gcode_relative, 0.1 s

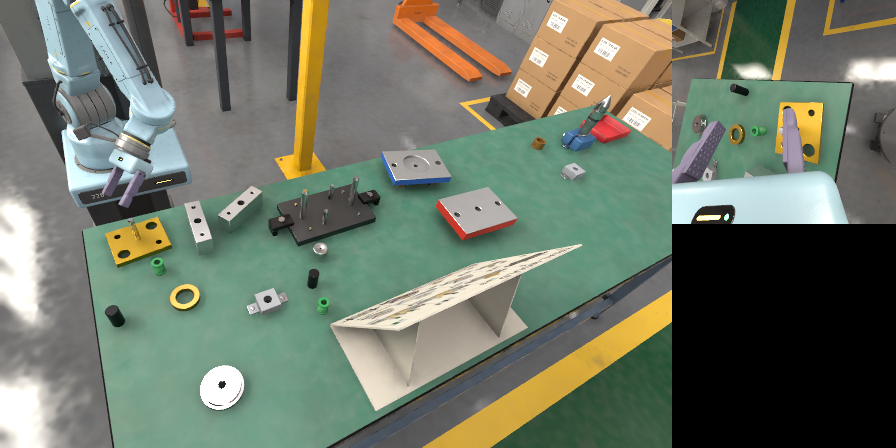R 448 15 145, 47 -65 -60, -88 -35 -32, 72. Camera 1157 94 765, -54 39 -74, 46 88 13

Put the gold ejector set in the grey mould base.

G91 G1 X0.0 Y6.0 Z-1.8 A-2.1 B2.1 C3.6 S72.0
